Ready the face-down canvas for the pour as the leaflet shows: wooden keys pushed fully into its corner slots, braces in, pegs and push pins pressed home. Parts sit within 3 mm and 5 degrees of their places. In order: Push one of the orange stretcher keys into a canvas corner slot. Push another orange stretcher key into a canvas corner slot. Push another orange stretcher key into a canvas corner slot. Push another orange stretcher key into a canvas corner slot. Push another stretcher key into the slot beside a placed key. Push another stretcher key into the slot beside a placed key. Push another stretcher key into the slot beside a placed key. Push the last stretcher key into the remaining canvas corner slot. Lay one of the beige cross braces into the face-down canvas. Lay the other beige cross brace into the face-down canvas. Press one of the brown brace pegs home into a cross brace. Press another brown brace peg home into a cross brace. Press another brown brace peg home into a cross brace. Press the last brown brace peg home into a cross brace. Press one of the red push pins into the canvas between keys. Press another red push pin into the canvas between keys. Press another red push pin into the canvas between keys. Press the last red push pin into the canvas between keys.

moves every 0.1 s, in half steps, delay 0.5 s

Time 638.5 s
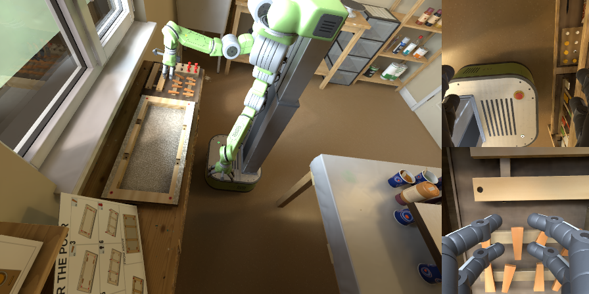C555 R455689500486599501503500600026t518479646i518521646m482521646r482479646e538641513 L543765381500600500401500515126t518574647i518426647m482426647r482574647e573665442

R502542500
R502522500
R502508500
hold
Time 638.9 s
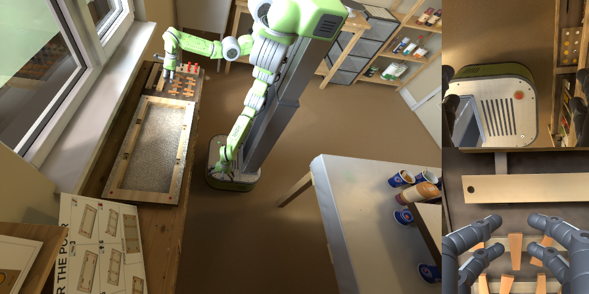C555 R455701501487599500503500600026t518479646i518521646m482521646r482479646e539645513 L543765381500600500401500515126t518574647i518426647m482426647r482574647e573665442

hold
Rt500502500i500498500m500498500r500502500
Rt500505500i500496500m500496500r500504500
Ri500496500r500504500
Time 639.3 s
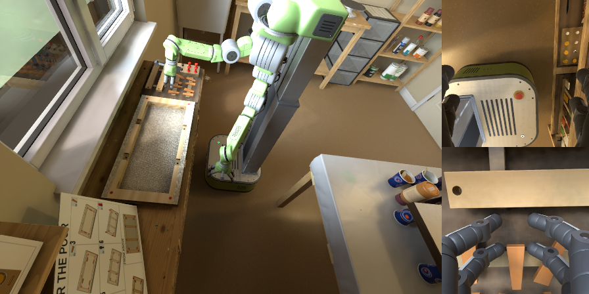C555 R455706501487599500503500600026t518479646i518521646m482521646r482479646e539647513 L543765381500600500401500515126t518574647i518426647m482426647r482574647e573665442

Rt500505500i500496500m500495500r500505500
Rt500505500i500496500m500495500r500505500
Rt500505500i500496500m500499500r500501500
Rt500505500i500495500m500501500r500499500
Rt500505500i500495500r500500499
Rt500505500i500495500
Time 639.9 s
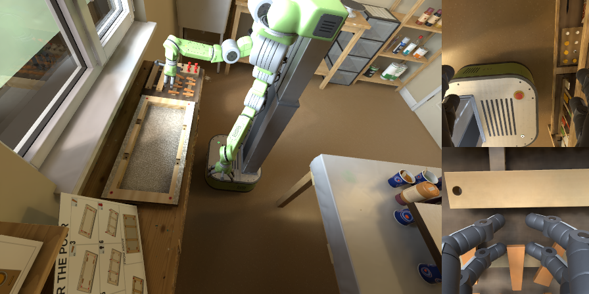C555 R455706501487599500503500600017t518484646i518517646m482518647r482482647e539647513 L543765381500600500401500515126t518574647i518426647m482426647r482574647e573665442

Rt500505500i500495500
Rt500504500i500495500
Ri500495500r500499500
Rt500502499i500497499m500496499r500503500
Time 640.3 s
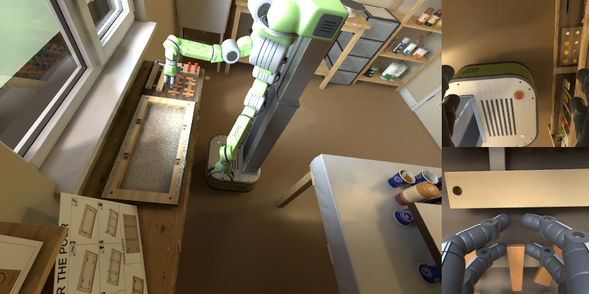C555 R455706501487599500503500600006t518490646i518512646m482518647r482482647e539647513 L543765381500600500401500515126t518574647i518426647m482426647r482574647e573665442

Rt500503498i500495497m500494498r500505499
hold
Rt500504498m500494498r500506498
Ri500495498
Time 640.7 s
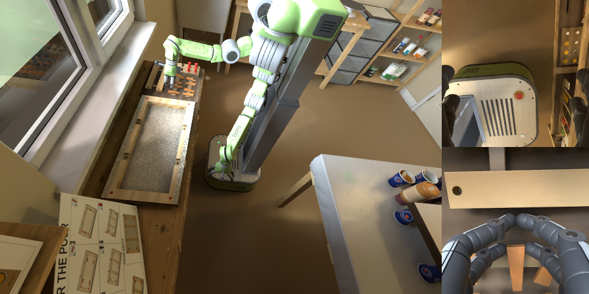C555 R455706501487599500503500600000t518494647i518508647m482518647r482482646e539647513 L543765381500600500401500515126t518574647i518426647m482426647r482574647e573665442

hold
hold
R504484494500494502500
R507468480500488502500r500505499
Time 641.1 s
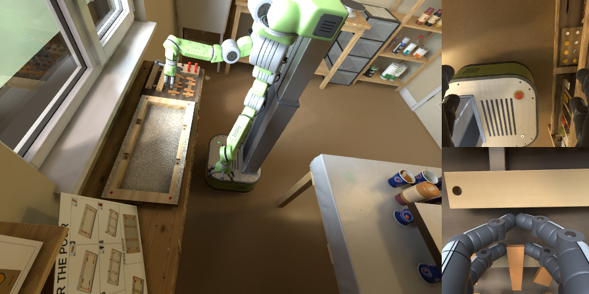C555 R455706501487599500503500600000t518495646i518507646m482517646r482482646e539647513 L543765381500600500401500515126t518574647i518426647m482426647r482574647e573665442

R513454454500476500500t500503499
R518452429500464498500
R519464413500456500500i500496499
R521480405500452500500i500496498
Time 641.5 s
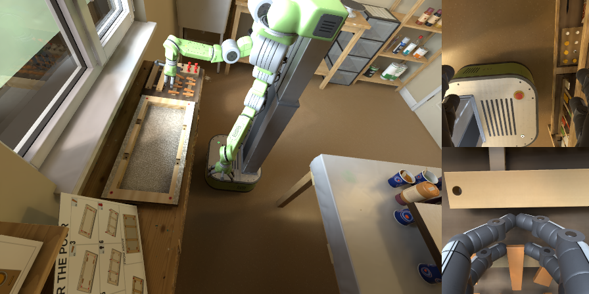C555 R455705500486599500501500600000t518495646i518507646m482517646r482483646e540647513 L543765381500600500401500515126t518574647i518426647m482426647r482574647e573665442

R523490403500450498500
R521494405498450498500
R521494405498450500500
R523494405498450500500
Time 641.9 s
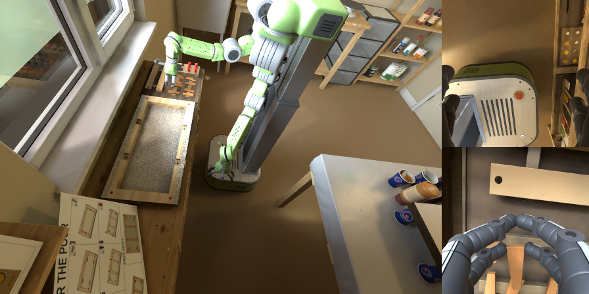C555 R458696486486599497477500597000t518495646i518508646m482517646r482483647e540644510 L544765381500600500401500515126t518574647i518426647m482426647r482574647e573665442

R523496405498450500500
R521498405498450500500
R521500409498454500500
R520500421498458500500
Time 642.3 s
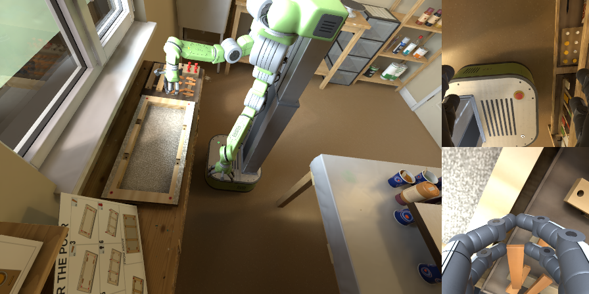C555 R462694467489599493446500584000t518495646i518508646m482517646r482483647e538642503 L543765381500600500401500515126t518574647i518426647m482426647r482574647e573665442

R512500448498472500500t500502498
R507500474498486500500
R506500492498494500500t500502499
hold
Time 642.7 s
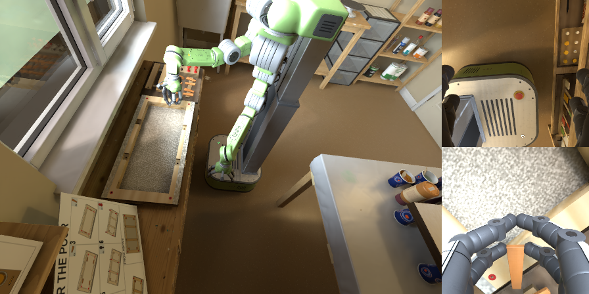C555 R467694446493599489419500558000t518495646i518508646m482517646r482483647e534639495 L544765381500600500401500515126t518574647i518426647m482426647r482574647e573665442

hold
R500498502500500500500
R500498500
hold
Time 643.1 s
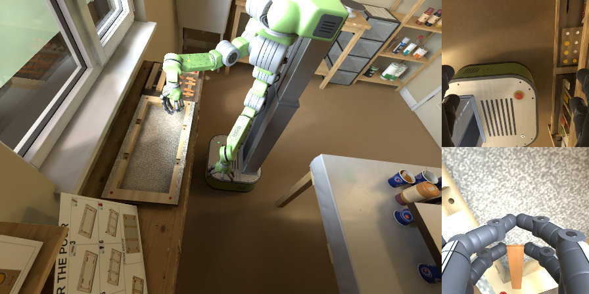C555 R469694436495599488409501542000t518495646i518507646m482517646r482483647e533638491 L543765381500600500401500515126t518574647i518426647m482426647r482574647e573665442

hold
hold
R502504504
R504510504i500497499
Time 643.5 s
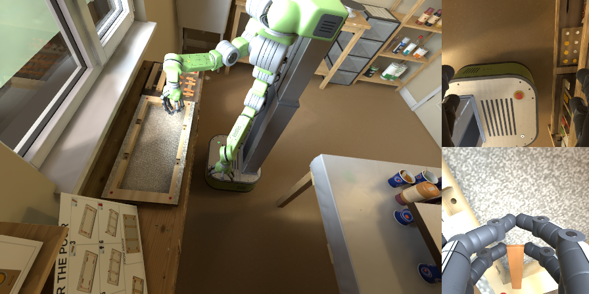C555 R469694436495599488409501542000t518495646i518507646m482517646r482483647e533638491 L543765381500600500401500515126t518574647i518426647m482426647r482574647e573665442

R504526502
R502540502
R502546502
R502544502
R502532502
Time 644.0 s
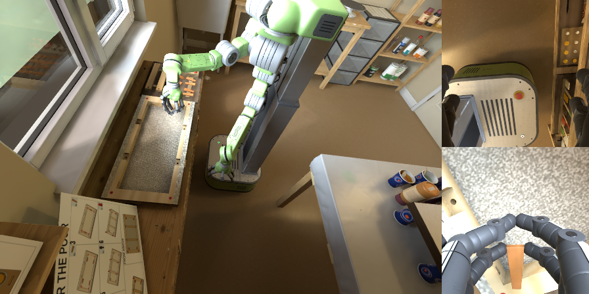C555 R470695436495599488409501542000t518495646i518507646m482517646r482483647e533638491 L543765381500600500401500515126t518574647i518426647m482426647r482574647e573665442

R502516502
hold
R502500500
hold
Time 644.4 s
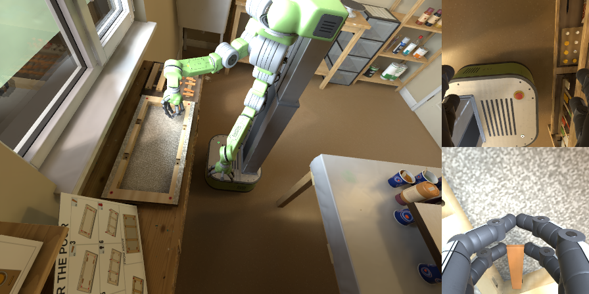C555 R470705436496599488409501542000t518495646i518508646m482517646r482483647e533642491 L543765381500600500401500515126t518574647i518426647m482426647r482574647e573665442

hold
R504498508504500498500
R506498514506498496500
R506498514
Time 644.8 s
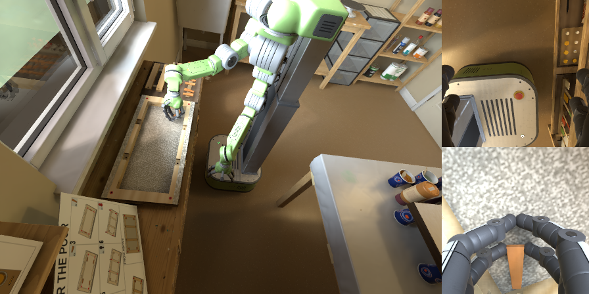C555 R469707436495599488409501542000t518495646i518508646m482517646r482483647e533643491 L543765381500600500401500515126t518574647i518426647m482426647r482574647e573665442

R506498512
R506500512
R506500512
R504498508
hold
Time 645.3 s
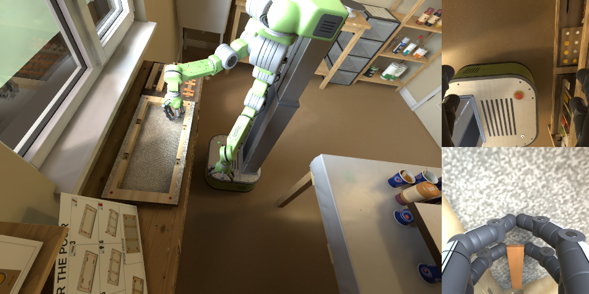C555 R470707438497599490409502541000t518495646i518508646m482517646r482483647e533642491 L543765381500600500401500515126t518574647i518426647m482426647r482574647e573665442

hold
hold
R504500508
R506498514
